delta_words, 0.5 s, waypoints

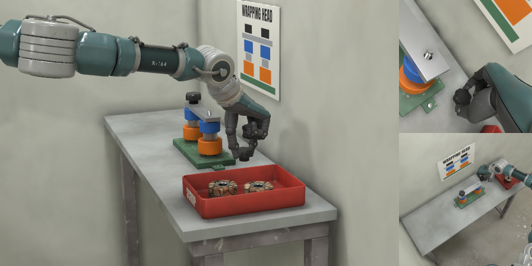R 83 410 1352, -1 100 -1, 75 1 67, 16, tips 15 25 124, 15 67 125, 7 44 68, -9 40 61, -21 39 55. Base. Camera 455, -1 26 96, 100 3 0

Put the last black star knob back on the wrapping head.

R left 10 up 70 away 10 ccw 21 close 14t502522493i503479493m500501495r500501497l500501496 B500500500
